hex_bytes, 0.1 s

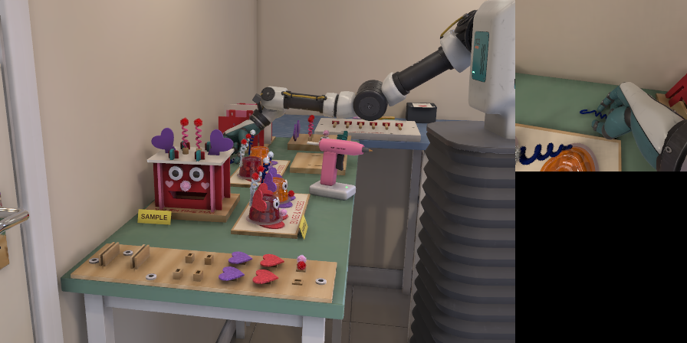R -82 420 1662, -17 84 -52, -93 3 36, 11, tips 15 28 124, 15 63 125, 7 44 66, -10 42 59, -22 41 53. Base. Camera 434, 0 27 96, 100 0 0

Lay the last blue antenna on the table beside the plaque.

7F97FE7EC800800800E078008008008008008008008067EC8018157F27F18127FE800800800
